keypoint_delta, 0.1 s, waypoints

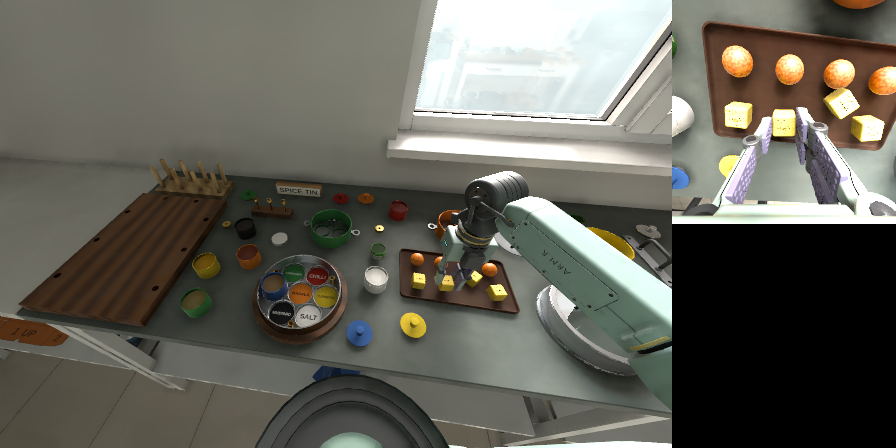R 265 503 329, 0 100 0, 100 0 -7, 29. Base. Camera 551, 0 70 71, 100 0 0

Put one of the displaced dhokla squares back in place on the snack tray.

R500507500504501500495501501 B500500500
